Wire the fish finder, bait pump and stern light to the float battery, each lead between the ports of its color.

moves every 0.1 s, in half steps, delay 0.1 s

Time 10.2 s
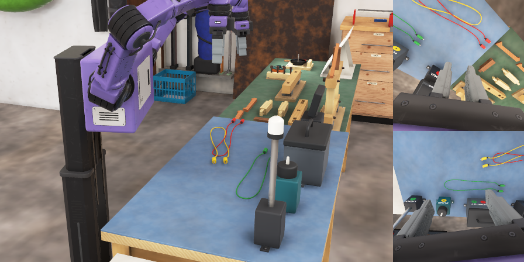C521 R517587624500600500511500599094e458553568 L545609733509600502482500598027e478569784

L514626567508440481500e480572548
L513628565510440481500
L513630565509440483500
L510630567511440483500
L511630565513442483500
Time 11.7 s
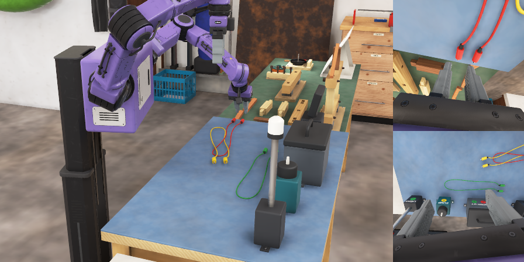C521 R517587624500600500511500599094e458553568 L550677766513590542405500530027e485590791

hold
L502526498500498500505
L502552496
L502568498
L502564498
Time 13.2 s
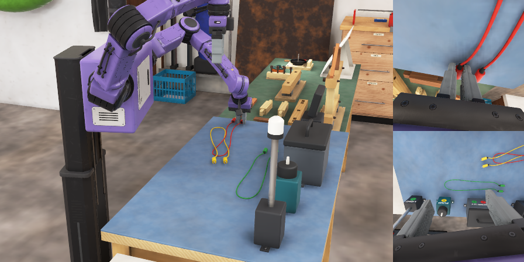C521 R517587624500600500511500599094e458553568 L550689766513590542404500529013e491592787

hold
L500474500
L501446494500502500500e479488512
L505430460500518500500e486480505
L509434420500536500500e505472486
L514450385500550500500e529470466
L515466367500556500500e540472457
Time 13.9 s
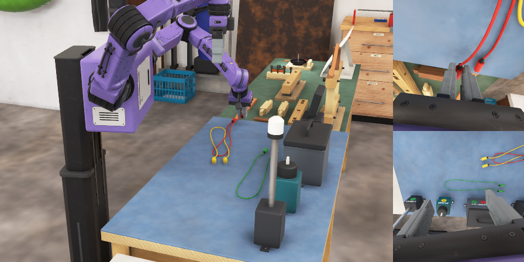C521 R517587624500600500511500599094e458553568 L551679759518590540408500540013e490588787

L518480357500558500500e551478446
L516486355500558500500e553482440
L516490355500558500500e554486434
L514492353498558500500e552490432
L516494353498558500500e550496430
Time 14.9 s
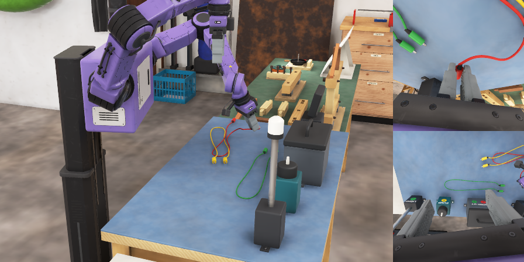C521 R517587624500600500511500599094e458553568 L558675700541590516466499594013e510585759

L521502351500558500500e535524423
L521502351498558500500e530528424
L522504353498558500500e529536420
L526506356498558500500e525540422
L534512358498556500500e521546417
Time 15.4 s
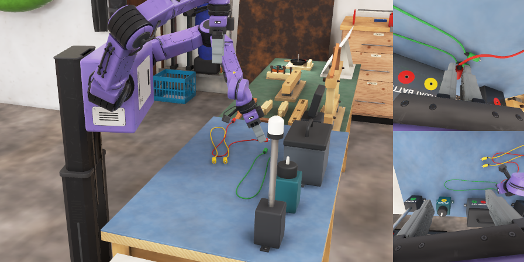C521 R517587624500600500511500599094e458553568 L562675670544590498507499600013e517591742

L539514369498550500500e517552419
L532512408498534498500
L520506452498518498500
L509502485
hold
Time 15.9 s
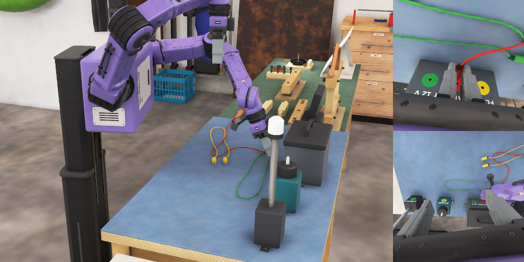C521 R517587623500600500511500599094e458553568 L568677650541590486533500594013e519597731

hold
hold
hold
L514500503
L525500508500502500500
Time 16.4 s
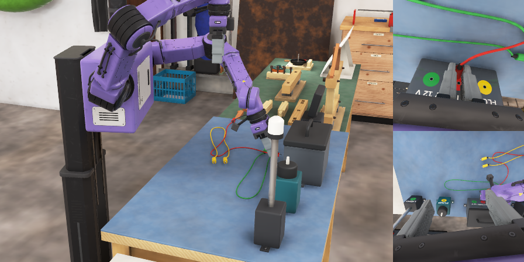C521 R517587624500600500511500599094e458553568 L568677650542590485533500594013e519598731

L534500505
L534500499
L533500493
L531500489
L529500488
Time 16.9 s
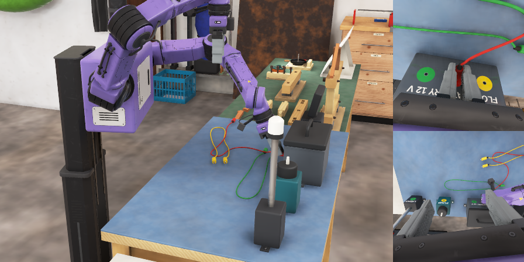C521 R517587624500600500511500599094e458553568 L575677650541590485534500594013e519599729

L531500489
L529500490
L521500494
L512500497e502504504
L504500500e501500514
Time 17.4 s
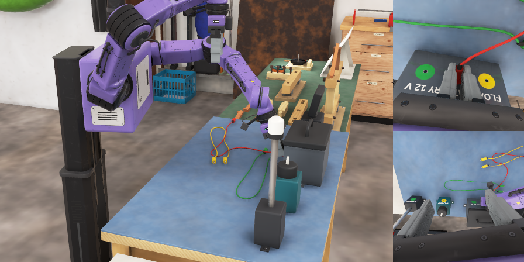C521 R516586625500600500511500599094e458553568 L576677649540591486534500594013e519601727

L502500500
hold
hold
L502500498
hold
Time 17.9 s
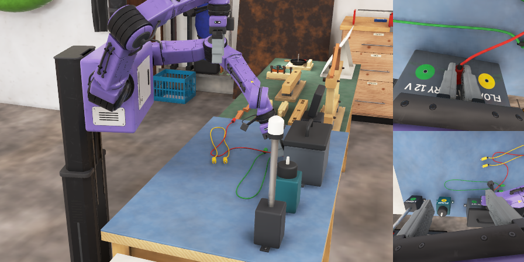C521 R517587624500600500511500599094e458553568 L576678649541590485534500594013e519601729

hold
L500500500
hold
L498500500
hold
hold
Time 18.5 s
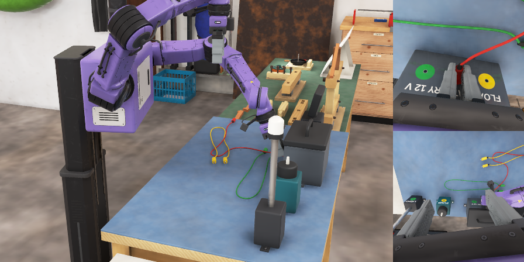C521 R517587624500600500511500599094e458553568 L576678649541590485534500594013e519600729

L498500500500500500518
hold
hold
hold
L498494502
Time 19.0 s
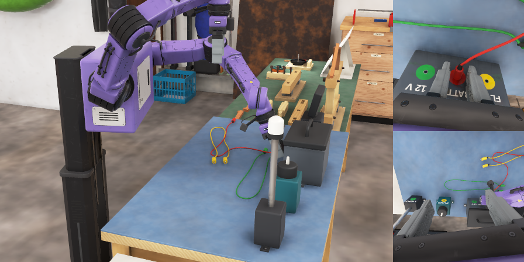C521 R517587624500600500511500599094e458553568 L576678649541590485534500594031e519600729

L483472507
L464450519500496500500
L453448556500482500500e489444557
L450462594500464500500e484442575
L455480627500450500500e481452585
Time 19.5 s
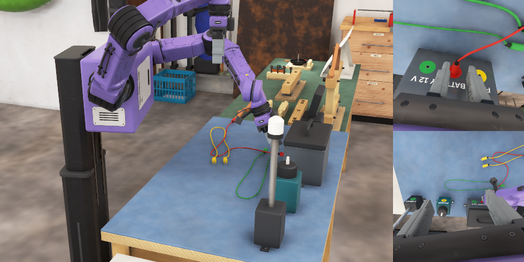C521 R517587624500600500511500599094e458553568 L570670656543590488527500596031e518592736

L460492641500444502500
L464500647500442502500
L464504647500442502500e467464584
L463506649502442502500e465474581
L463508649502442500500e463482581
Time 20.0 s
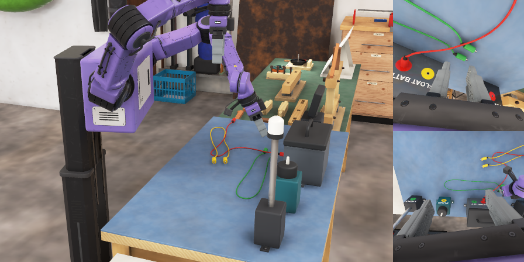C521 R517587624500600500511500599094e458553568 L562669685544590505488501599031e512584754

L465508650502442500500e459484579
L465510650500442500500e455488579
L465510650500442502500e451492578
L465510650502440502500e449498576
L464510647502440502500e445504576
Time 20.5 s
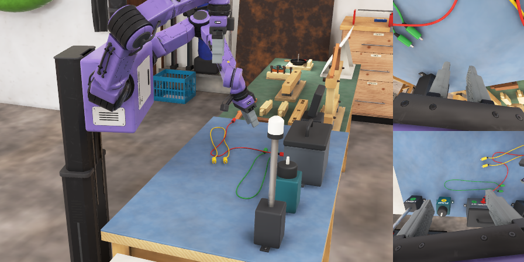C521 R517587624500600500511500599094e458553568 L555671715538590521450501587031e503582771

L464512647502440500500e441510575
L464512647502442500500e435516577
L464514647502442500500e431524577
L464516647502442502500
L464518647500442502500
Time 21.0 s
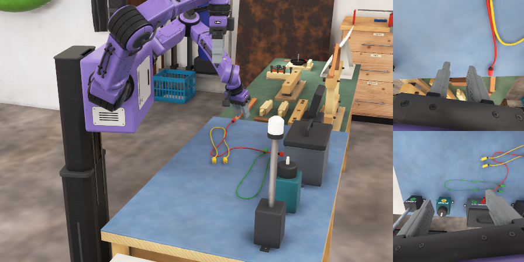C521 R517587624500600500511500599094e458553568 L548673742528590534422501563031e492585783

L464520645500442500500
L464522638502444500500e427550556
L474518598502458500500
L485512555
hold
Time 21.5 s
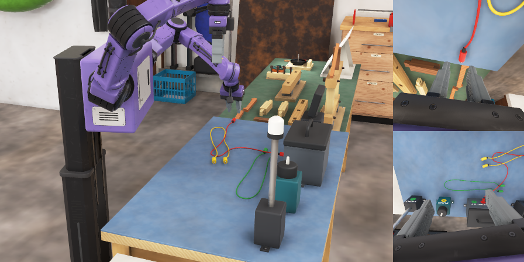C521 R517587624500600500511500599094e458554568 L542677768514590541405501530031e476594797

hold
hold
hold
L498526504
L498552504
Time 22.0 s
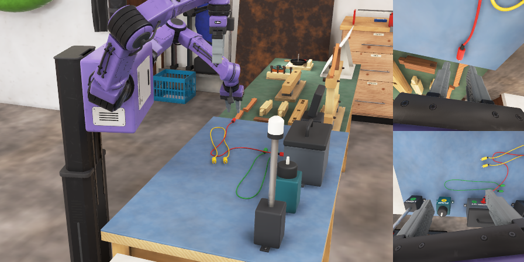C521 R517587624500600500511500599094e458553568 L541678769513590542404500529031e477594796

L498566502
L500560500
L500542500
L498526500500500500500
hold
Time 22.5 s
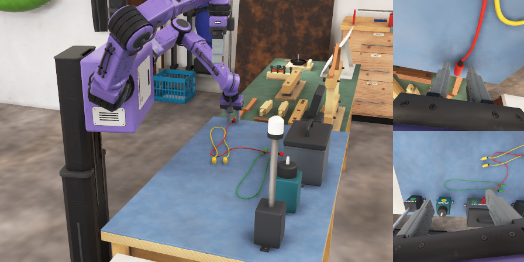C521 R517587624500600500511500599094e458553568 L541689769513590542404500529031e482594794

hold
hold
L500500500500500500469
hold
hold
hold
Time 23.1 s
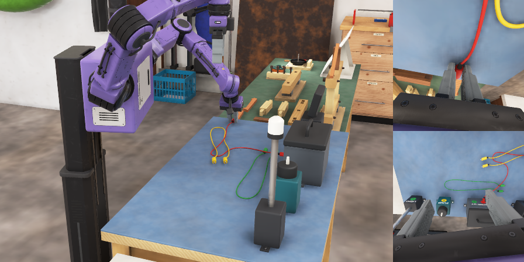C521 R517587624500600500511500599094e458553568 L541689769513590542404500529013e482594794

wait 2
L500470500
L504442496500504500500e473498514
L522428482500524500500e475494512
L541432463502546500500e492488501
L563450445502562500500e515484489
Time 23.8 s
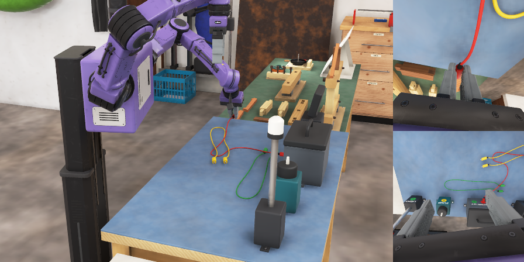C521 R517587624500600500511500599094e458554568 L543681768515590541406500535013e479594795

L576464434500570500500
L582478429500572500500
L585486425500572500500
L585490423500574500500
L585494423498574500500
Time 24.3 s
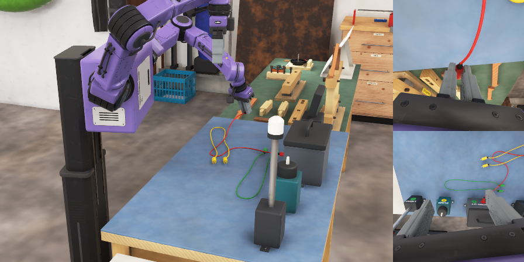C521 R517587624500600500511500599094e458553568 L558675755532590530434499575013e486590790

L585496423498574498500
L583500423498574498500e541506469
L583502423498574498500e541512469
L583504425498574500500e543518467
L583506425498572500500
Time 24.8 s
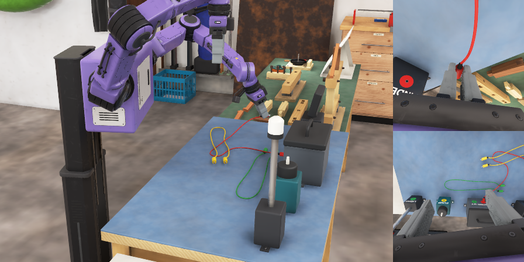C521 R517587624500600500511500599094e458553568 L574674741542590512475499597013e493589784

L582508427498572498500
L586512427498570498500
L584516433498564498500
L562512453500544498500
L534508475
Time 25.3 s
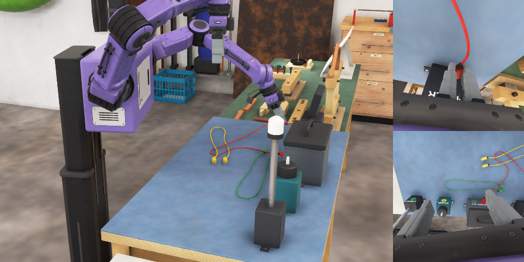C521 R517587624500600500511500599094e458553568 L592677725542590488528500596013e505595773

hold
hold
hold
hold
hold
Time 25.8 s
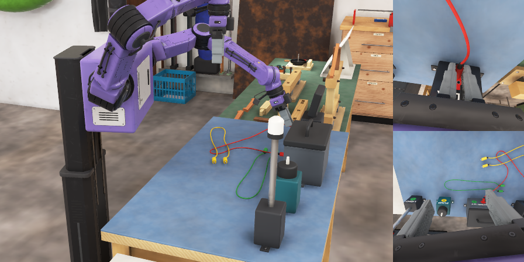C521 R517587624500600500511500599094e458553568 L595677723542590486534499594013e506596772

L514502503500502502500
L526500506
L534500503
L534500497
L533500491
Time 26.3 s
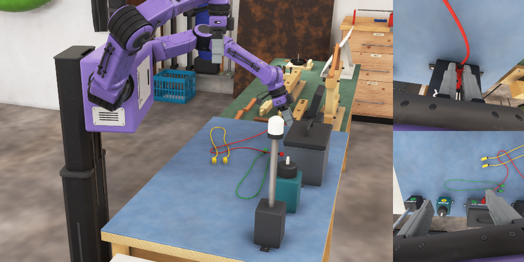C521 R517587624500600500511500599094e458553568 L599677723541590485534500594013e508598769

L531500491e516518477
L529500490
L531500489
L531500491
L527502492496498496500
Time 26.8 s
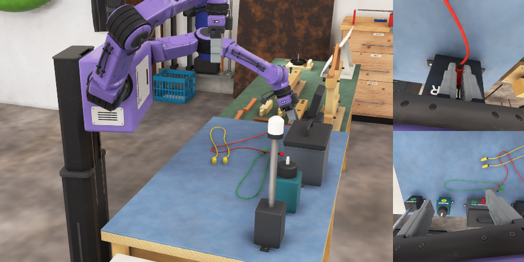C521 R516586624500600500511500599094e458553568 L602677722539591486535500594013e511600766

L512500495
L504500498
L502500500498500496500
hold
L502500500
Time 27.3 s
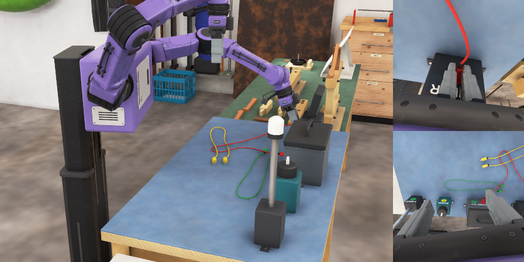C521 R517587624500600500511500599094e458553568 L603677722540591485534500594013e511600766

hold
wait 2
L500500498
L500500500
hold
hold
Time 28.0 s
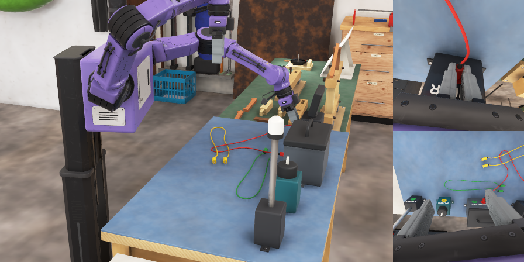C521 R517587624500600500511500599094e458553568 L603678722541590485535500594013e510600767

hold
hold
L498500500500500500518
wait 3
L498494502
L481472506
